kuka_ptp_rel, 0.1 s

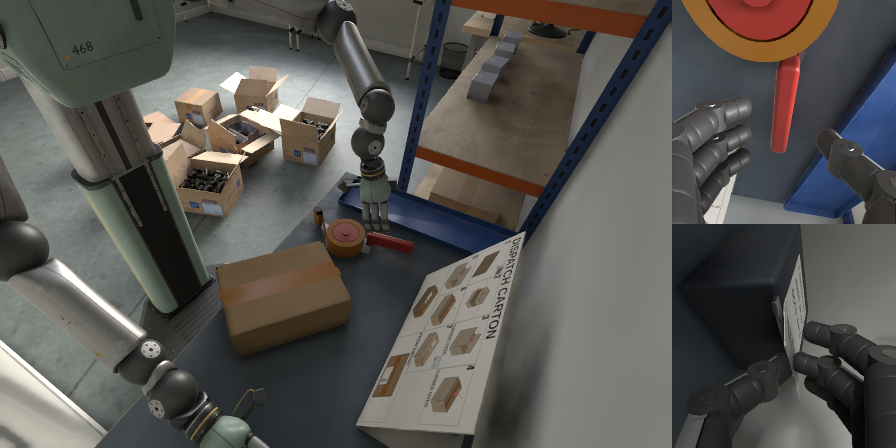R joints 21 18 -29 49 12 7 32, 759 -300 76, 97 3 -25, 25 1 97, 0, tips 0 -1 141, 23 23 146, 0 13 144, -23 23 147. L joints 64 46 -87 85 -60 -28 50, 594 300 108, 27 6 -96, -32 95 -3, 49, tips 0 34 145, 23 -33 146, 0 -33 147, -23 -33 147. Torso joints 877. Base. Camera 860 -330 776, -38 58 -72, 82 58 4

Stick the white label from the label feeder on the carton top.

R: PTP_REL {A1 -1.60, A2 1.04, A3 0.21, A4 3.42, A5 0.12, A6 -1.60, A7 0.01}
L: PTP_REL {A1 0.69, A2 0.01, A3 -0.76, A4 0.80, A5 -0.28, A6 0.51, A7 -4.02}
L: GRIP(44.8)
L: SET_thumb({thumb_x 0.0, thumb_y -3.6, thumb_z 0.3})
L: SET_index({index_x 0.0, index_y 3.1, index_z 0.1})
L: SET_middle({middle_x 0.0, middle_y 4.1, middle_z 0.1})
L: SET_ring({ring_x 0.0, ring_y 4.1, ring_z 0.1})
